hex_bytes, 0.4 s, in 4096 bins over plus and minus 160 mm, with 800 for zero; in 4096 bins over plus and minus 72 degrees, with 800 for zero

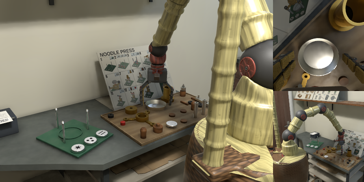R 102 542 1257, 0 100 0, 100 0 -5, 122. Base. Camera 1372, 0 35 94, 100 -1 0

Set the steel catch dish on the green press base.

8008057FF7FC7FE800605800800800
